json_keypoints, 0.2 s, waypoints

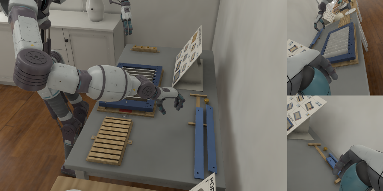R 724 -298 907, 16 14 -98, 82 53 21, 50, tips 21 23 153, 30 93 154, 6 94 154. L 342 432 992, 0 0 -100, -46 89 0, 50, tips 22 -23 153, 29 -93 155, 6 -93 154. Base. Camera 757 -1329 1736, -13 80 -59, 99 16 0
{"right": {"points": [704.5, -314.5, 1024.0, 695.3, -316.3, 899.3, 752.9, -279.6, 914.2], "thumb": [21.1, 23.0, 153.0], "index": [29.9, 93.2, 154.2], "middle": [6.0, 93.5, 154.0]}, "left": {"points": [341.5, 431.9, 1112.1, 326.1, 462.9, 992.0, 358.2, 401.1, 992.2], "thumb": [21.5, -23.0, 152.7], "index": [29.3, -92.7, 154.7], "middle": [5.5, -93.3, 154.1]}, "base": [0.0, 0.0, 0.000]}

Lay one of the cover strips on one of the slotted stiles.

{"right": {"points": [756.4, -327.8, 1024.4, 737.3, -331.2, 900.9, 803.1, -308.5, 910.1], "thumb": [21.2, 22.8, 153.0], "index": [29.9, 93.4, 154.2], "middle": [6.0, 93.6, 154.0]}, "left": {"points": [341.5, 431.7, 1112.4, 326.0, 462.8, 992.3, 358.3, 400.7, 992.5], "thumb": [21.6, -23.1, 152.8]}}
